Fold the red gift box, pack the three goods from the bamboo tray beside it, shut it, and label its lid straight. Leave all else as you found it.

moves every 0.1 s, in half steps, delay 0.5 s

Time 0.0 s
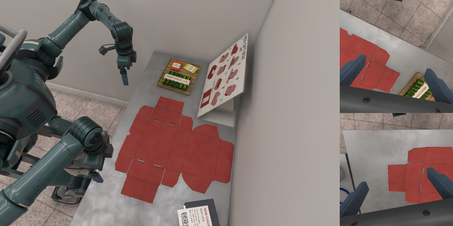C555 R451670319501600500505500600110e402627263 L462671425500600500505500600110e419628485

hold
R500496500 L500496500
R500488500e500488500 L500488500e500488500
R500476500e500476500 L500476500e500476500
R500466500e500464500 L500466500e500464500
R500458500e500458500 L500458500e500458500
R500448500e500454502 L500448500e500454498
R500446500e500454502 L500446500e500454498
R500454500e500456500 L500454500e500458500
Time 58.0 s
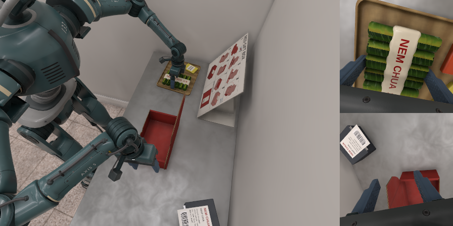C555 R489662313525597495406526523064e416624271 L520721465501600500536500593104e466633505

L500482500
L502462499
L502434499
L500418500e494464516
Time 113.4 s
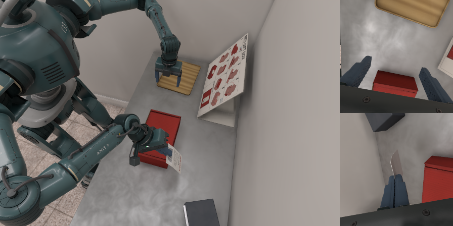C555 R507671332561578492422562509000e427614276 L507685426500600499596500473090e478619494

R478504559499508498500
hold
hold
hold
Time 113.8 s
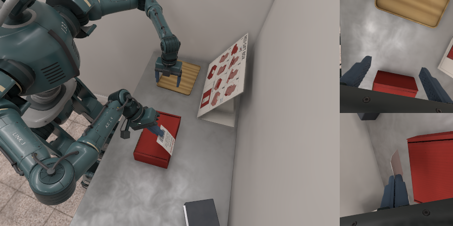C555 R499673352562577486425564517000e440618288 L507685426500600499596500473090e478619494

R501500502
hold
R500516500
R499544498e499516502
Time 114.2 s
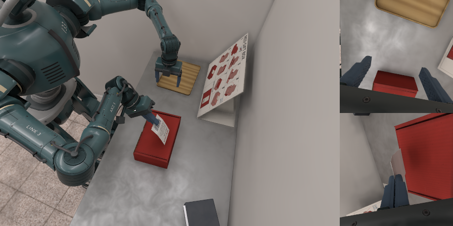C555 R496674362562576482427565520000e448621299 L507685426500600499596500472090e478619494

R498562499
R498560501
R494550502
R489540503
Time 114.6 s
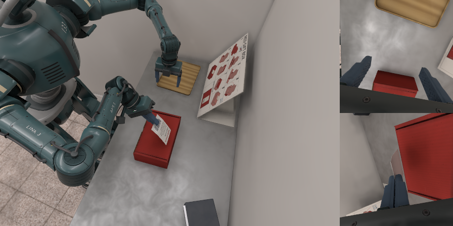C555 R496674362562576483426565520000e448621299 L507685426500600499596500472090e478619494

R481532506
R477526507
R477528507
R481530506
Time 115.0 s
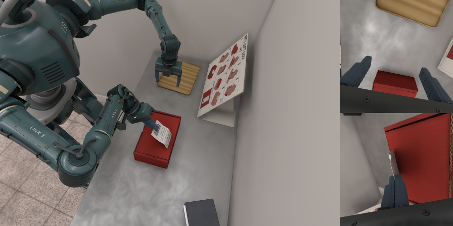C555 R495685362562576482426565520000e448626300 L507685426500600499596500473090e478619494

R489524503500500500516
R494512502
hold
R500500500
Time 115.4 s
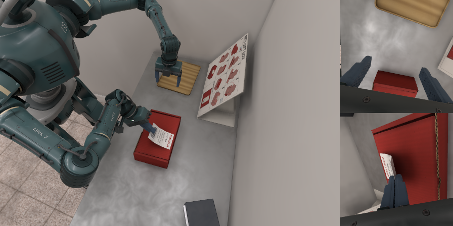C555 R492692363562576483426565520000e447631301 L507685426500600499596500473090e478619494

hold
hold
hold
hold
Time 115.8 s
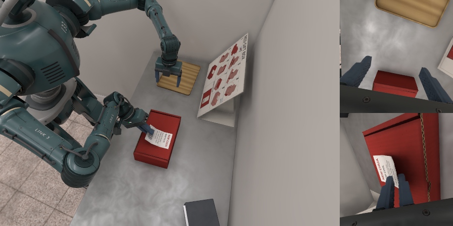C555 R489696364562576483426565521014e446634302 L507685426500600499596500472090e478619494

hold
hold
R489488503
R477474507
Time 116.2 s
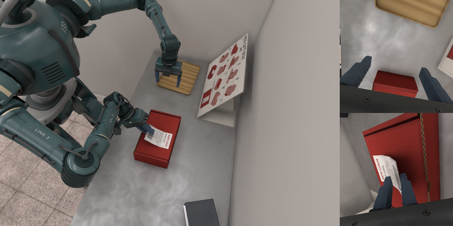C555 R489696364562576483426565520016e446634302 L507685426500600499596500472090e478619494

R467468510e506486500
R466470510e507486502
R475482507
hold
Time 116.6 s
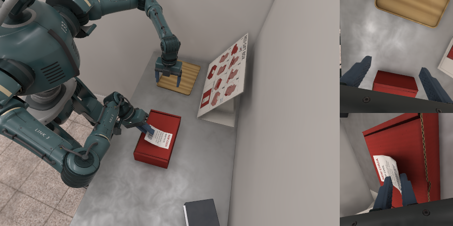C555 R489696364562576483426565521016e446634302 L507685426500600499596500473090e478619494

hold
R502500499
hold
hold
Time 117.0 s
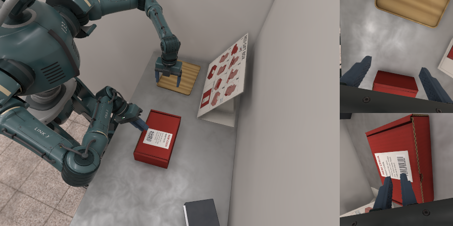C555 R483690366562576483426565520016e447632302 L507685426500600499596500472090e478619494

R505514496505500515484
R511526495509500531500
R513532494511500538500
R513532494512498540500
R513532494511498538500
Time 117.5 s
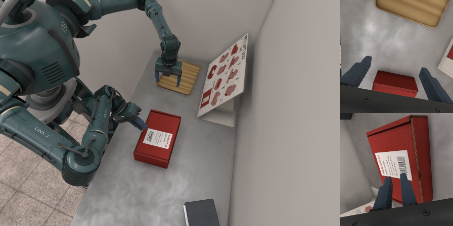C555 R482689366562576483426565520016e447632302 L507685426500600499596500473090e478619494

R511530495510500534500
R506532498507500523500
R502532499
R500520500
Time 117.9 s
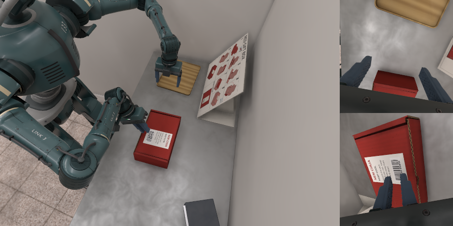C555 R484695365544589488415546524016e446631300 L507685426500600499596500473090e478619494

R499504498
R499490498
R505478496
R536480489
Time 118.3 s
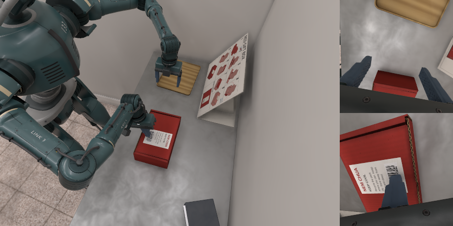C555 R486701364525597493407526525000e445633299 L507685426500600499596500473090e478619494

R562494484
R550514487e510496512
R519524494
R502518499
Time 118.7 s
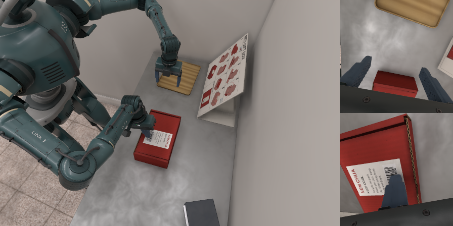C555 R486701364525597493407526525000e445634300 L507685426500600499596500473090e478619494

R500504500
R500492500
R506482498
R535482492
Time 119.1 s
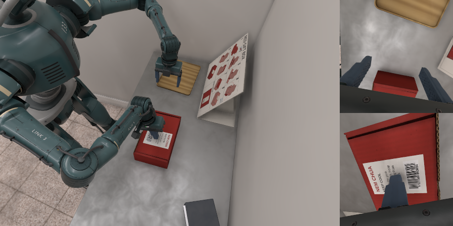C555 R495701362525597493407526525000e447632301 L507685426500600499596500472090e478619494

R562494484
R550512487
R519524494
R500520500
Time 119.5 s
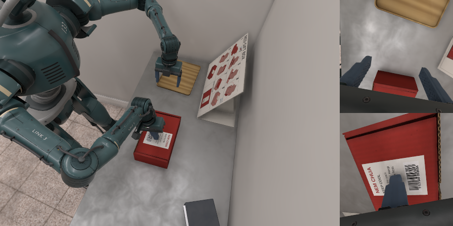C555 R496701362525597493407526525000e447632301 L507685426500600499596500472090e478620494

hold
hold
R497466497
R493428490501500502540
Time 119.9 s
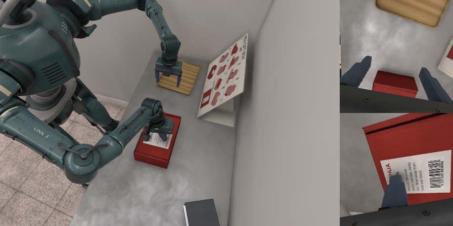C555 R505701359525597493407526525000e448631303 L507685426500600499596500473090e478620494

R478422463502500506540e485454456
R457450433503500511540e464466436
R445474414504500513540e449478426
R442484409504502513540e440484426
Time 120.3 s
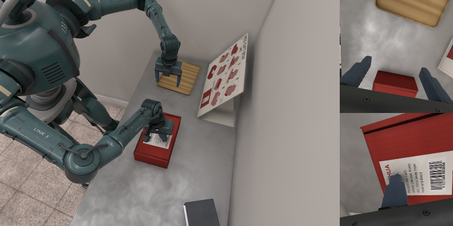C555 R505702359525596493407526525000e448632303 L507685426500600499596500473090e478620494

R443488408505502515540e436486432
R444488410505500515540e431486435
R442490411503500516540e431488443
R442490409502500514534e428486448
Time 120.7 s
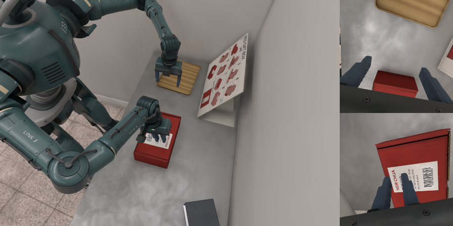C555 R499688350520598495406521525025e445625295 L507685426500600499596500473090e478619494

R443488408503502516500e425484451
R446488416504502513500e432484462
R465492446503500510500
hold
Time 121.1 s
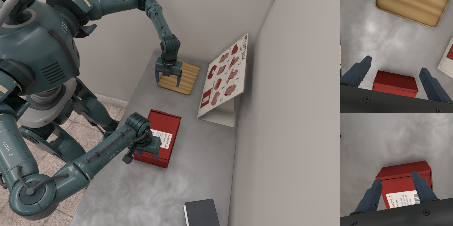C555 R487686331511599498404511526061e431622280 L507685426500600499596500473090e478619494

hold
hold
hold
hold
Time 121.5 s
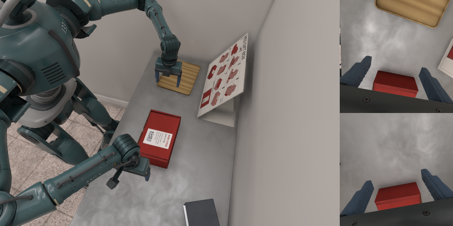C555 R475683313501600500404501527090e416619270 L507685426500600499596500472090e478620494

hold
hold
hold
hold
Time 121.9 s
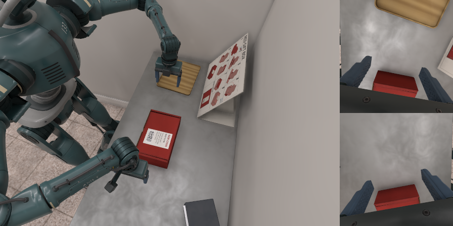C555 R475683312500600500404500527090e414618269 L507685426500600499596500473090e478620494

hold
hold
hold
hold
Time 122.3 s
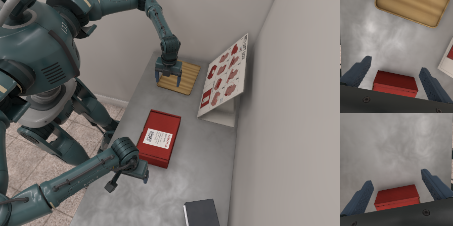C555 R475683312500600500404500527090e414618269 L507685426500600499596500473090e478620494

hold
hold
hold
hold
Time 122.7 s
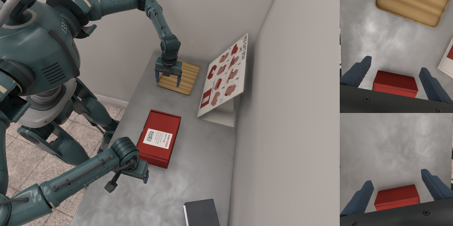C555 R475683312500600500404500527090e414618269 L507685426500600499596500473090e478620494

done
